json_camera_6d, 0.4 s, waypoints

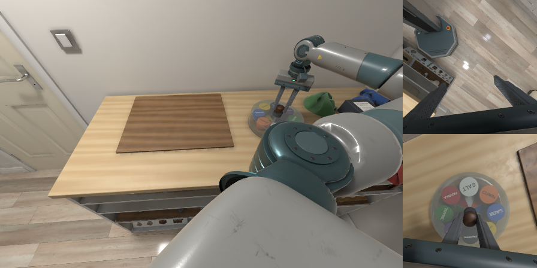R 369 -122 722, 0 66 75, -90 -33 29, 34. L -522 346 95, 0 66 75, -64 58 -51, 128. Base. Head -51 49. Camera 573, 0 -66 -75
{"right": {"position": [0.369, -0.122, 0.722], "rotation": [-0.440, 0.672, -0.595, -0.898, -0.328, 0.293], "gripper": 0.034}, "left": {"position": [-0.522, 0.346, 0.095], "rotation": [0.772, 0.476, -0.421, -0.635, 0.580, -0.510], "gripper": 0.128}, "base": [0.000, 0.000, 0.000], "head": [-0.881, 0.848]}

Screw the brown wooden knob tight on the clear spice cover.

{"right": {"position": [0.369, -0.122, 0.722], "rotation": [-0.680, 0.549, -0.487, -0.734, -0.507, 0.452], "gripper": 0.024}, "left": {"position": [-0.522, 0.346, 0.095], "rotation": [0.772, 0.476, -0.420, -0.635, 0.580, -0.510], "gripper": 0.128}, "base": [0.000, 0.000, 0.000], "head": [-0.881, 0.848]}
